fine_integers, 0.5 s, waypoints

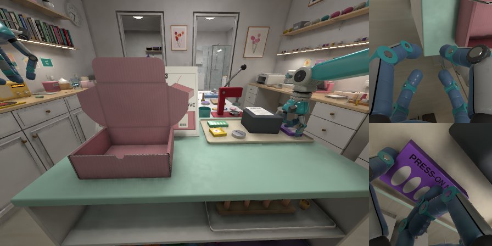R 526 -575 19, 1 1 -100, 95 -30 0, 85, tips 0 -54 122, -17 0 79, 0 44 123, 10 0 104. L 570 299 239, -4 -20 -98, 54 -83 14, 33, tips 0 23 123, 23 0 123, 0 -23 123, -23 0 123. Base. Head -14 24. Camera 167 -22 260, 89 -22 -41, -24 -97 0
52640,-57507,1852,-25305,-18557,-193,8463,0,-5361,12244,-1681,0,7891,0,4443,12309,1028,0,10449,57025,29920,23946,28412,8315,-1468,3311,0,2335,12283,2318,0,12341,0,-2316,12341,-2317,0,12341,0,0,0,-2410,4211

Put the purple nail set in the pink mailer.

49907,-55194,9861,-25031,-18866,-109,6961,0,-3955,12224,-1730,0,7971,0,2683,12018,1147,0,10381,57012,29929,23958,28411,8315,-1465,3322,0,2273,12288,2352,0,12352,0,-2350,12353,-2352,0,12352,8,-2,2,-2403,4209
